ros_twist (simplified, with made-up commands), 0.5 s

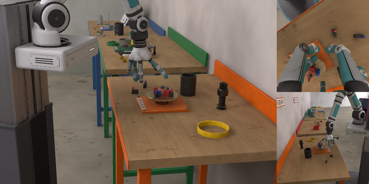R 334 310 99, 5 4 -100, 84 54 7, 157, tips 0 -26 146, 23 -7 146, 68 94 130, -69 95 129, -23 -7 147. Base. Camera 789 -1283 595, -27 91 -32, 96 29 1

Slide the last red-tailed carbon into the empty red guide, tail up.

twist: {linear: {x: -0.098, y: 0.093, z: -0.078}, angular: {x: -0.02, y: -0.04, z: -0.60}}
gripper: {position: 0.158}
thumb: {thumb_x: 0.000, thumb_y: 0.000, thumb_z: 0.000}
index: {index_x: 0.000, index_y: 0.000, index_z: 0.000}
middle: {middle_x: 0.000, middle_y: 0.000, middle_z: 0.000}
ring: {ring_x: 0.000, ring_y: 0.000, ring_z: 0.000}
little: {little_x: 0.000, little_y: 0.000, little_z: 0.000}
cmd_vel: {linear: {x: 0.000, y: 0.000}, angular: {z: 0.000}}
